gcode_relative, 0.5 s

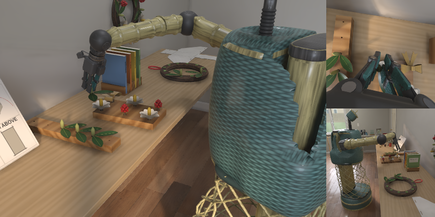R 704 260 164, 38 7 -92, 17 -99 0, 13. Base. Camera -456 965 684, 64 -64 -43, -70 -71 2

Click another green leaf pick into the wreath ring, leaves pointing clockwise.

G91 G1 X-14.1 Y-132.2 Z-0.3 A-0.1 B0.3 C-7.2 S0.0
